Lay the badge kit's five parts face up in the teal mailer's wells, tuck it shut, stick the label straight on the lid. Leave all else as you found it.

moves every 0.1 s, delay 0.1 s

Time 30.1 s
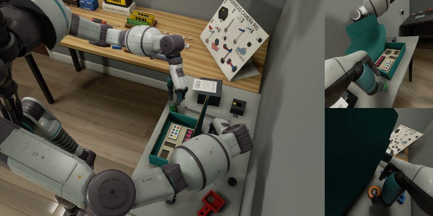C551 R548732397480598504518500598039t521517653i521599654m509554593e466657309 L511724443486598485454507589008t522462652i524423653m509444579e422703539

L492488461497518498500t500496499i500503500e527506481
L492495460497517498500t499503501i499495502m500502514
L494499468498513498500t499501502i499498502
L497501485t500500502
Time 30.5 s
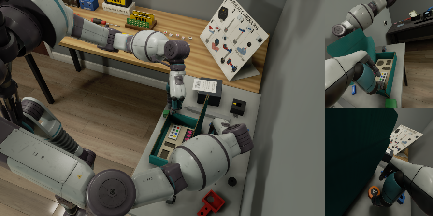C551 R548732396480598504518500598039t521517653i521599654m509554593e466657309 L508721427486598486477511597008t521462653i523420654m509447589e433706530

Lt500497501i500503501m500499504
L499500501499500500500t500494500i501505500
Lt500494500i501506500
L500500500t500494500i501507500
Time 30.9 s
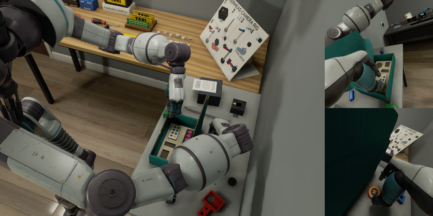C551 R548732397480598504518500598039t521517653i521599654m509554593e466657309 L508721426486598485479512597001t522457654i524425655m509446593e433706530

Lt500495500i501506500
Lt500495500i501506500
L503500503501496500500t500505500i500496500
L509499510502490499500t500509500i499491500
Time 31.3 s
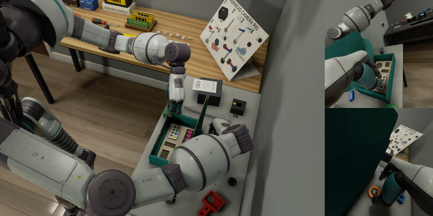C551 R548732396480598504518500598039t521517653i521599654m509554593e466657309 L508721426486598485477511597000t522453654i525431655m509446593e433706530

L514499515504485498500t500513499i498487499
L516499517504482498500t500513500i498487500
L516499517504481498500t500512500i498488500
L516500517505481498500t500512500i499488500
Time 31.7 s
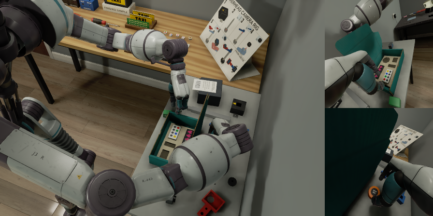C551 R548732397480598504518500598039t521517653i521599654m509554593e466657309 L515721434491599488453506588017t522468653i523415655m509446593e429704534

L515502518505481498500t500510500i499491500
L512505519504481498500e487504502
L507509519504481498500e483507500
L503512519505482498500e480508500
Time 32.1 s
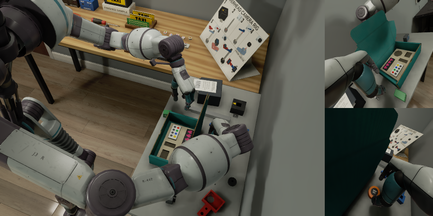C551 R548732396480598504518500598039t521517653i521599654m509554593e466657309 L520723442496600493430502572030t521477653i522407655m509446593e424706535

L497515516505482498500
L490517512505481498500
L484517506505481498500
L480514499505482498500
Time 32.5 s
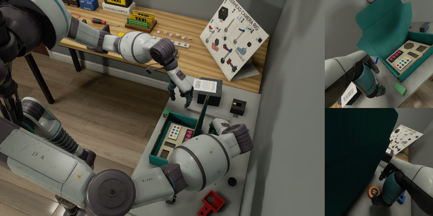C551 R548732397480598504518500598039t521517653i521599654m509554593e466657309 L517730448499600498413500550031t521478653i522407655m509446593e414710533

L478511494506482498500
L478507490506481498500
L479504487505482498500
L480501486504484499500
